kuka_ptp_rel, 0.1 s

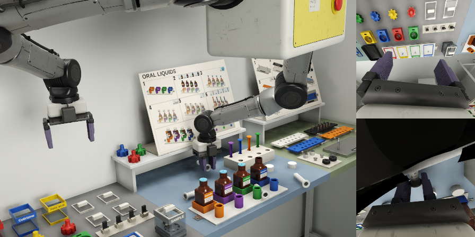R joints 13 25 -29 68 30 -70 42, 434 -314 894, 1 0 -100, -45 -89 0, 27. L joints 80 46 -110 105 74 -66 36, 472 230 1158, 0 0 -100, -47 -88 0, 94. Torso joints 677. Base. Camera -389 795 1486, 63 -73 -28, -77 -64 -5

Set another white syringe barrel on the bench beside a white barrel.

R: PTP_REL {A1 0.11, A2 -2.95, A3 1.60, A4 -0.28, A5 -3.08, A6 -1.20, A7 8.45}
R: GRIP(0.0)
L: PTP_REL {A1 -0.04, A2 -0.12, A3 0.02, A4 -0.04, A5 0.00, A6 0.03, A7 0.08}
